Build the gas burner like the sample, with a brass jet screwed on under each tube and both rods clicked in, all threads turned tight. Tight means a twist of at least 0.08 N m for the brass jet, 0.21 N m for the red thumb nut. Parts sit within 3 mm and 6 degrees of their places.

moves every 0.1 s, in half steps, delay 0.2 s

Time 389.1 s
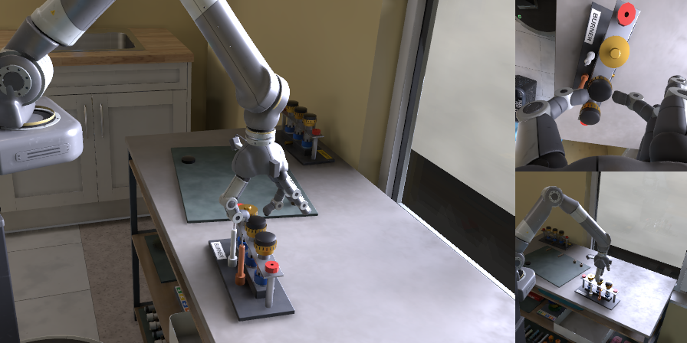C525 R513650522502600501584498554040t500466658i530616665m500530661r470611669e446518559

R465514604i500506494r500505496
R462516605i500505495r500513489
R463516603i500505496
R463516601i500505496
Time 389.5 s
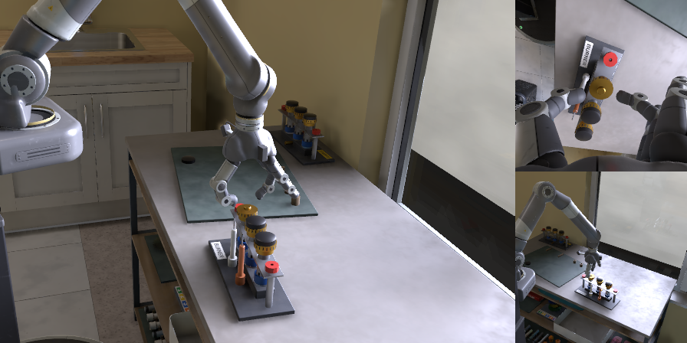C525 R505652543502600501584498554051t500462660i530619662m500536663r470613666e439514568

R465516604r500508493
R463516603i500504496r500505496e473498550
R463516603r500504496
R463516603r500501499
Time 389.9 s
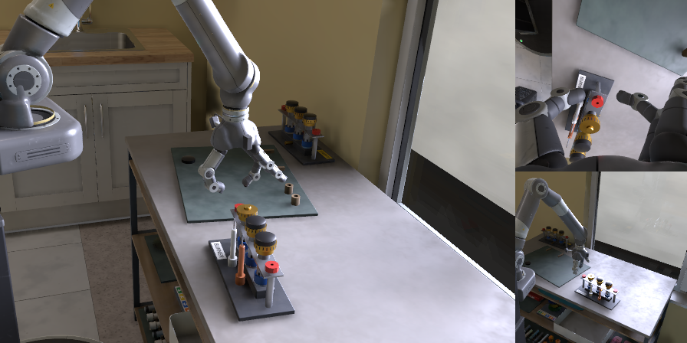C525 R497656565502600501584498554051t500462660i530623659m500536663r470624658e433512579

R465516602
R463516603
R465516604
R465516604
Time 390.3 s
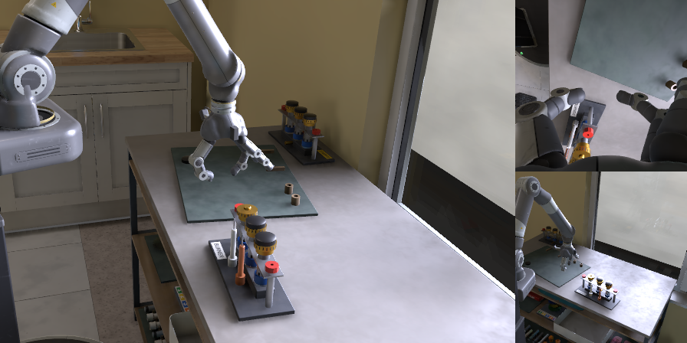C525 R489660588502600501584498554051t500462660i530624657m500536663r470625657e427513589

R465516602
R463516601e471514554
R463516603
R465516604
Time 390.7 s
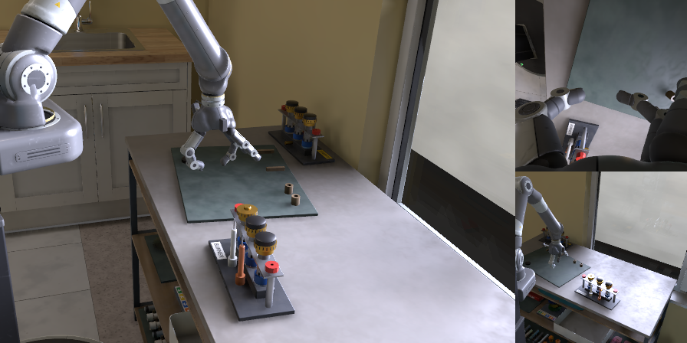C525 R481663611502600501584498554051t500462660i530624657m500536663r470625657e421516600

R465516602
R463516601
R463516603
R463516603
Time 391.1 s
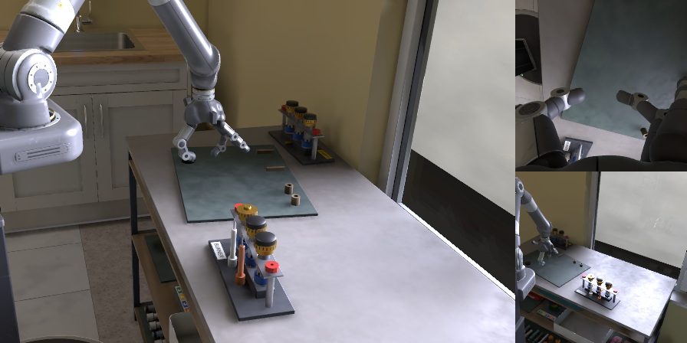C525 R473667634502600500584498554051t500462660i530624657m500536663r470625657e415520612

R465516602
R465516602
R465518600e468538547
R467522592e471540544
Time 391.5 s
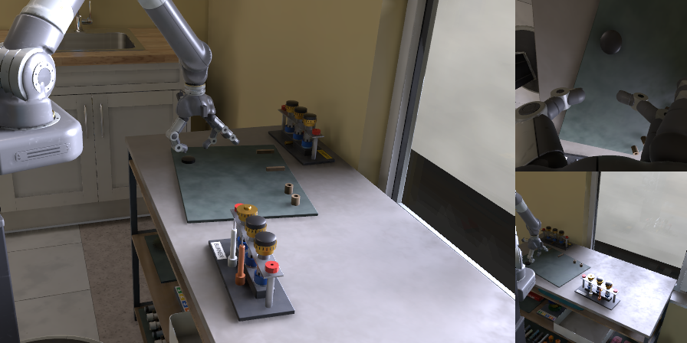C525 R465671656501600500584499554051t500462660i530624657m500536663r470625657e408528622

R478532557e489536533
R492538521
R499526504
hold
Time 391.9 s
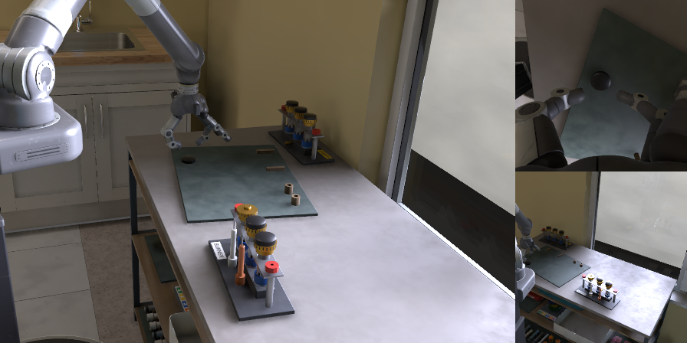C525 R460677670502600500584499554051t500462660i530624657m500536663r470625657e405536630

hold
hold
R502500498
hold
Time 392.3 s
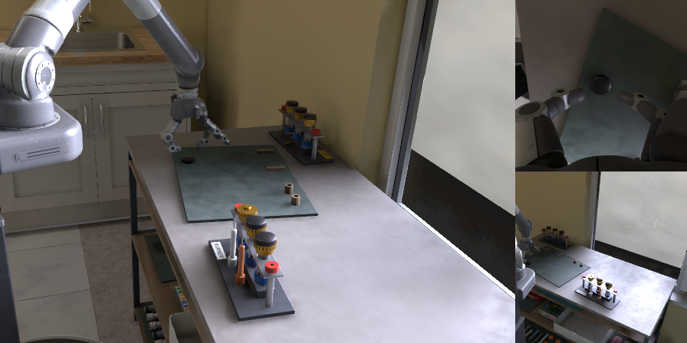C525 R460678670502600501584498554051t500462660i530624657m500536663r470625657e405536630

R502500498
hold
hold
hold
R500516500
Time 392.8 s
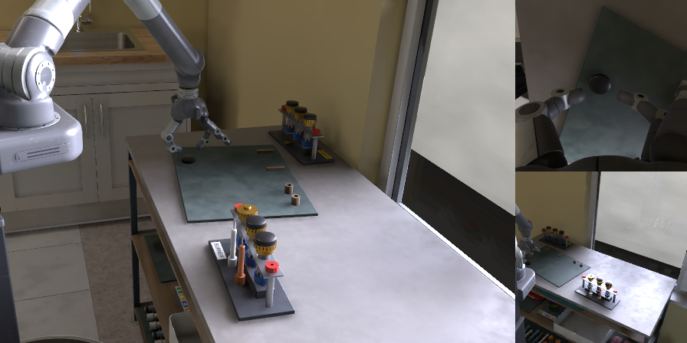C525 R461679670502600501584498554051t500462660i530624657m500536663r470625657e405536630

R500530498
R500534498
R498528500
R498520500
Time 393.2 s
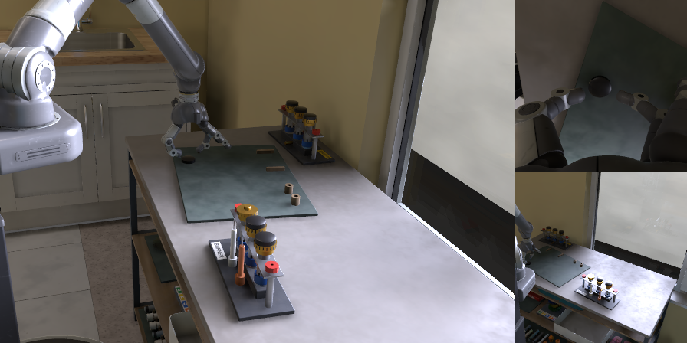C525 R461684670501600501584498554051t500462660i530624657m500536663r470625657e407539632

R500514500
hold
hold
hold
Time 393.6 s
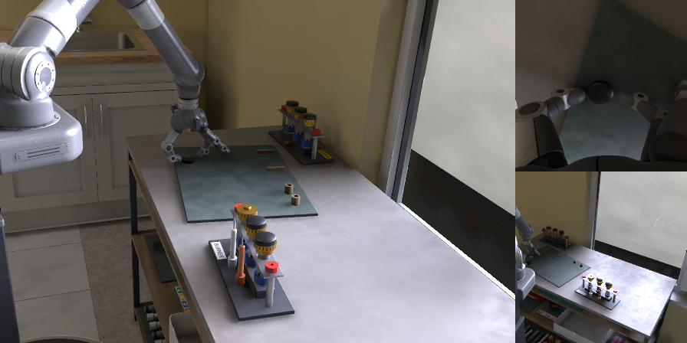C525 R461687670502600501584498554051t500462660i530624657m500536663r470625657e408542633

R500500498
Rt500505498m500496498
R500500500
Rt500505498m500496498
Rm500497499
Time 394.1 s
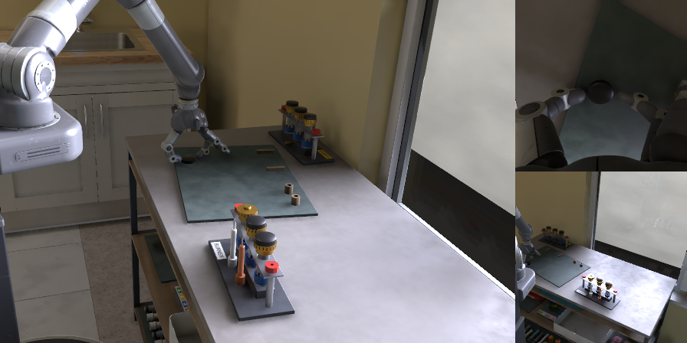C525 R461687669502600501584498554048t500463660i530624657m500534662r470625657e408541633

Rm500494499
hold
Rt500507500m500495500
Rt500506500m500499500
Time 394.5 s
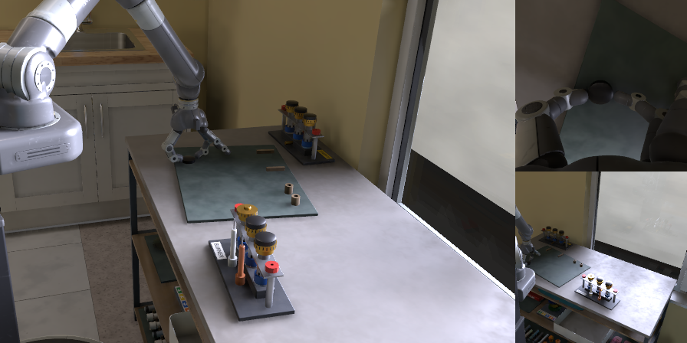C525 R461687670502600501584498554039t500467658i530624657m500529660r470625657e408541633

Rt500501499m500498499
Rt500501498i500497503m500494497r500497503
R500498498t500501499i500494505m500493497r500494505
R503480492i500493506r500493506
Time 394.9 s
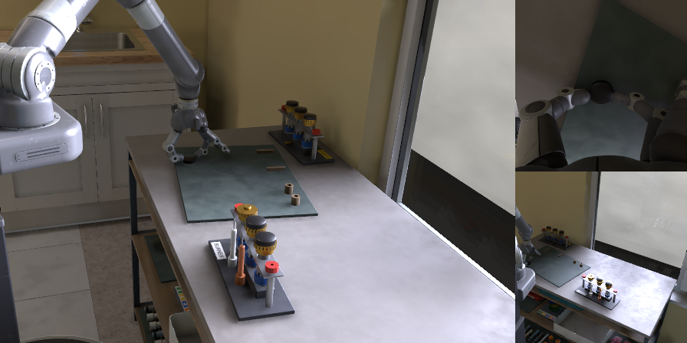C525 R461687670502600501584498554036t500469658i530624657m500529660r470625657e408541633

R508462479t500503500i500492506m500496499r500494505
R519460446i500492506m500496499r500494505
R530466418t500504499i500492506r500495504
R536470405i500493505m500495499r500497502
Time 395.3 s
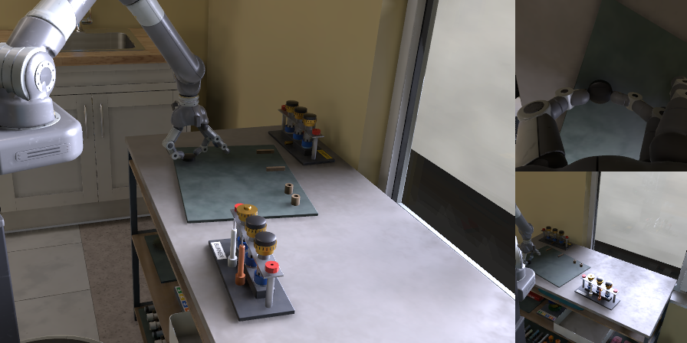C525 R462681666502600501584498554034t500469658i530616664m500526659r470618663e409535629

R537470401
R535472400
R535472400r500497502e522466453
R537470401
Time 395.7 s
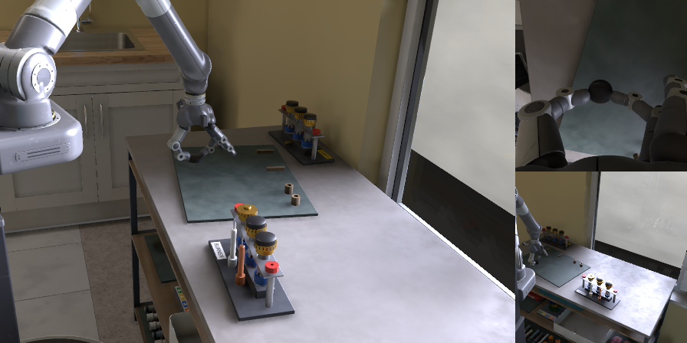C525 R470675645502600502584498554033t500469658i530609669m500526660r470614666e416526617

R537470401
R535472400
R535472400r500498501
R536472403
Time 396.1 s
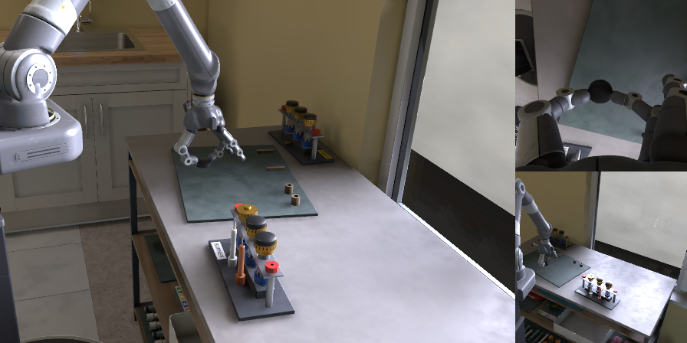C525 R477669623502600502584498554033t500469658i530609669m500526660r470611668e421519605

R537472401
R537472401t500504498i500499500r500498501
R535472400
R534472402e513488458
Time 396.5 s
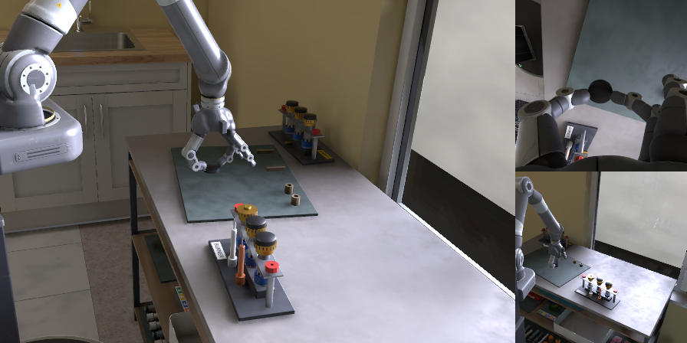C525 R485663601502600501584498554033t500469658i530609669m500526660r470609669e426514593

R536472403e514492462
R537472401
R537470401
R537470401
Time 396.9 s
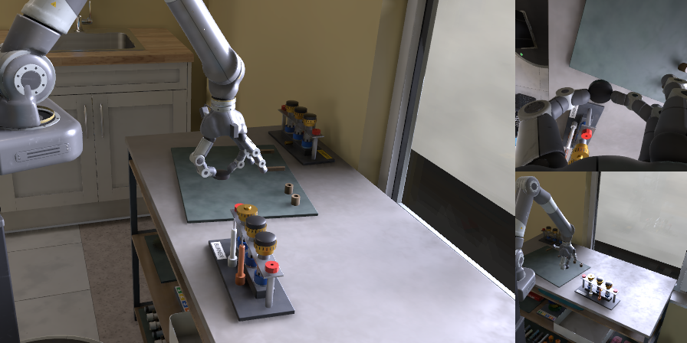C525 R493656579502600501584498554033t500470658i530607669m500526660r470608670e429511583

R535472400
R535472400
R536472403
R536476405
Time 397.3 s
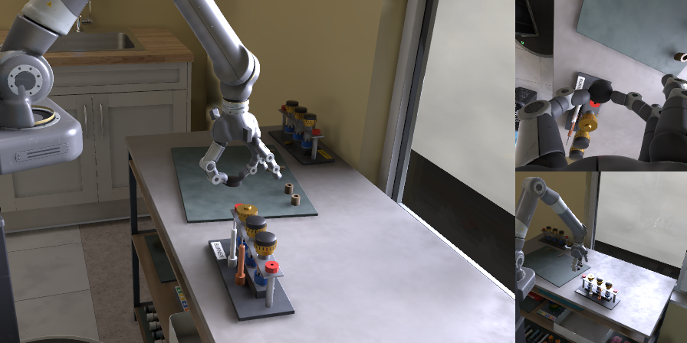C525 R501650557502600501584498554033t500470658i530608669m500526660r470608670e433511573

R531482412
R520506442
R510528475e527520498
R503526496
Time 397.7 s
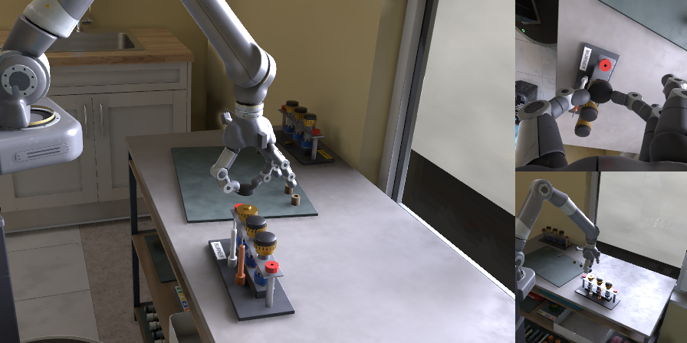C525 R508646537501600501584498554033t500470658i530608669m500526660r470608670e438513565

hold
hold
hold
hold
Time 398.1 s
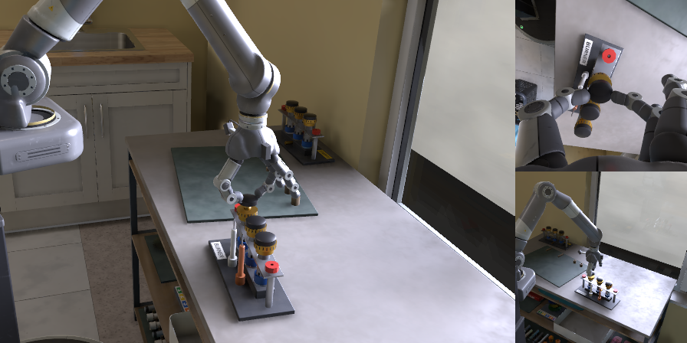C525 R509650536501600501584498554033t500470658i530608669m500526660r470608670e441515566

hold
hold
hold
R500500502
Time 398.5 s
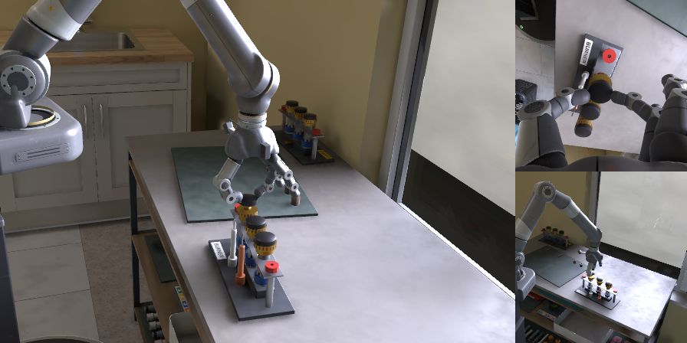C525 R509650536502600501584498554033t500470658i530608669m500526660r470608670e440515566

hold
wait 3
R500502500
R500506498
R500510498
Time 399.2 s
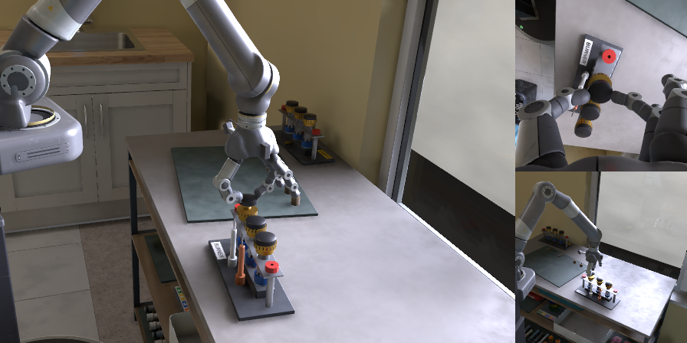C525 R509650536502600501584498554033t500470658i530608669m500526660r470608670e441515566

R500510500
R500510502
R500510500
R500510500
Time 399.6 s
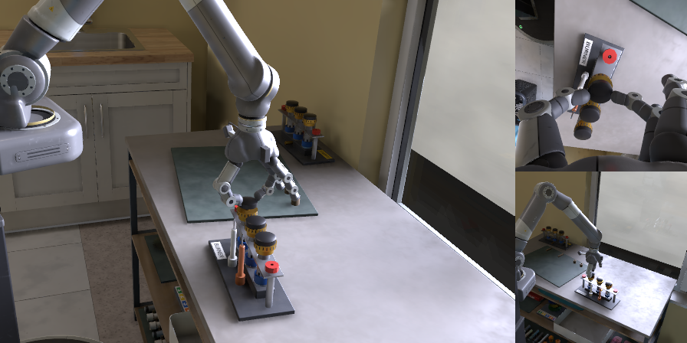C525 R509652536502600501584498554033t500470658i530608669m500526660r470608670e442516566

R500510500
R498510500
R498508500
R500498500
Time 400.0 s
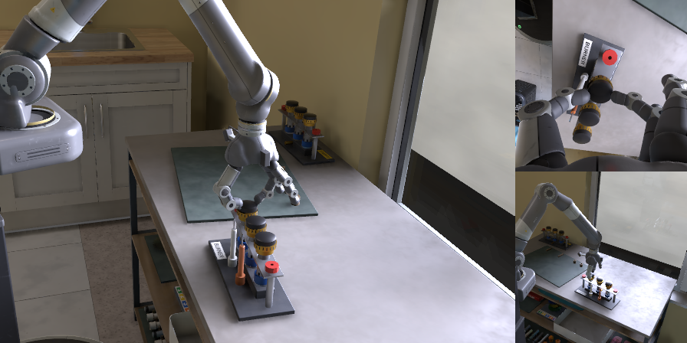C525 R509655536501600501584498554033t500470658i530608669m500526660r470608670e443517566

hold
R500500500
hold
hold
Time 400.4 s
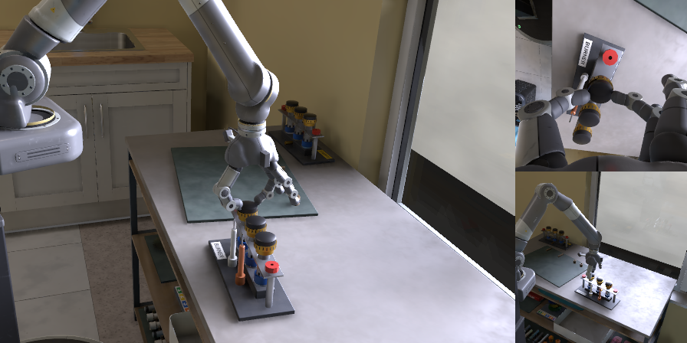C525 R509655536502600501584498554033t500470658i530608669m500526660r470608670e443517566

hold
Rt500502499m500496498
R500498500t500501500m500499500
R500496500t500499500m500501500
R500492500t500497500m500503500
R500476500t500496500m500504500
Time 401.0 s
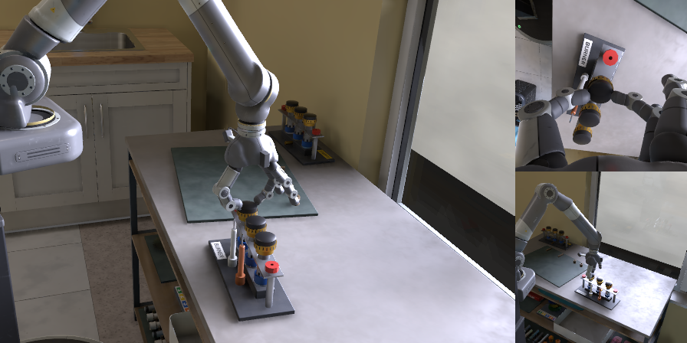C525 R509654536502600501584498554034t500470658i530608669m500526660r470608670e443517566

R500456500t500495500i500501499m500506500r500501499
R500434500t500493502i500509494m500508502r500509494
R500418500t500495502i500511492m500506502r500513491
R500408500i500513491r500512491
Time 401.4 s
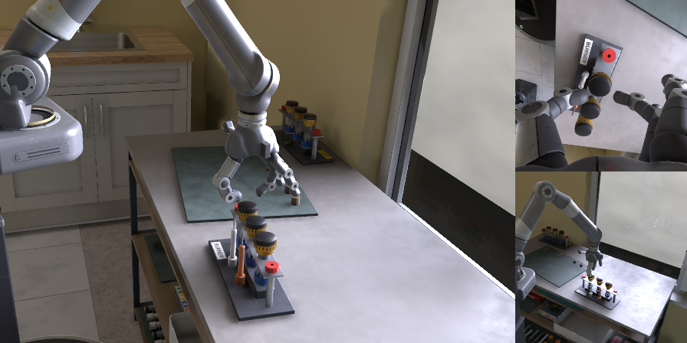C525 R509645536502600501584498554044t500465658i530609668m500532661r470609668e438513566

R500408502t500499501r500509493
R500424500i500506495r500506495
R500442500i500503497
R500468500
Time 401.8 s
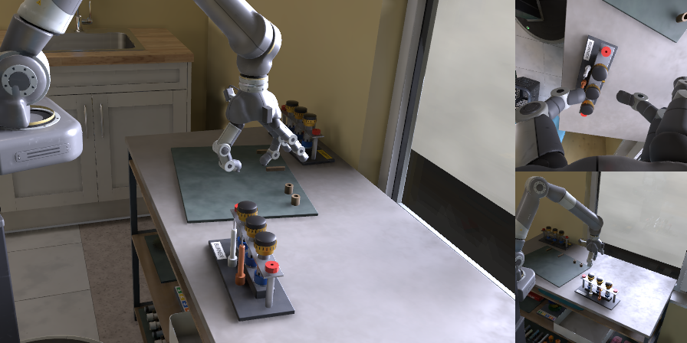C525 R509626536502600501584498554051t500462660i530622659m500536662r470623658e428506564

hold
hold
Ri500501500
hold
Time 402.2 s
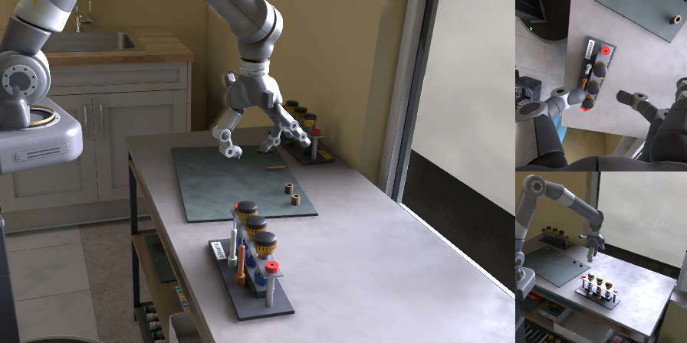C525 R509622536502600501584498554050t500462660i530624657m500536662r470624657e426505564

hold
hold
hold
hold
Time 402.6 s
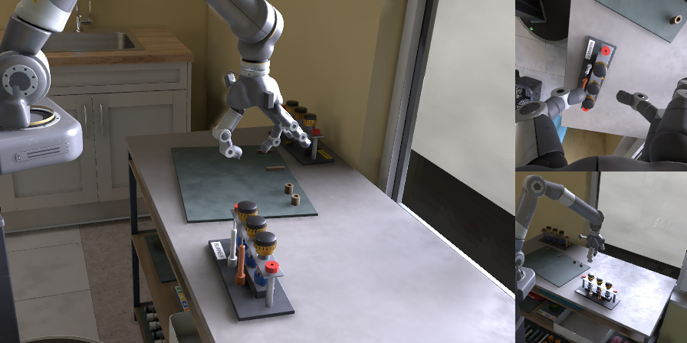C525 R509622536502600501584498554050t500462660i530625657m500536662r470624657e426505564

hold
hold
hold
hold
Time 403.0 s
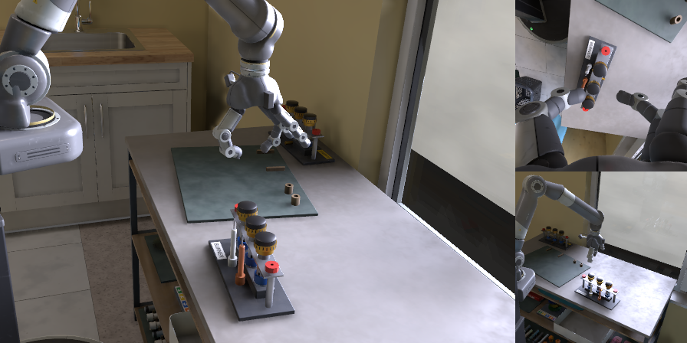C525 R509622536502600501584498554050t500462660i530625657m500536662r470624657e426505564

hold
hold
hold
hold
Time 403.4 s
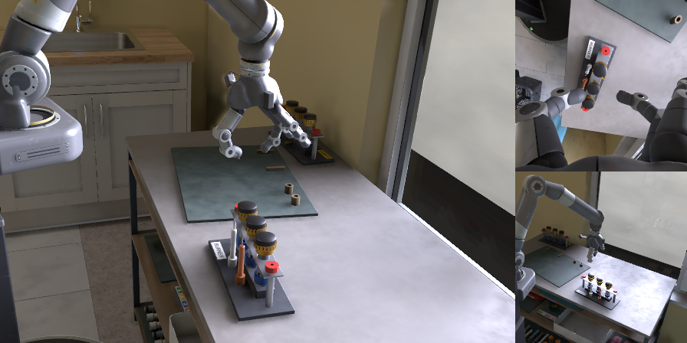C525 R509622536502600501584498554050t500462660i530625657m500536662r470624657e426505564

done
